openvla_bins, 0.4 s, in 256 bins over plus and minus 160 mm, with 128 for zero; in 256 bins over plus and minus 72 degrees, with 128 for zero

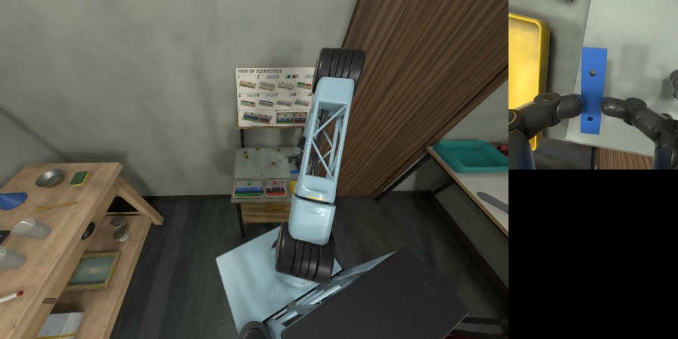R 298 6 1131, 0 65 76, -19 -74 64, 17, tips 0 -23 158, 30 95 176, 0 18 160, -30 95 176. Camera 936, 0 -63 -78

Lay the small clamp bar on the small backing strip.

85 152 104 128 132 133 4 128 128 128 128 128 128 128 128 128 128 128 128
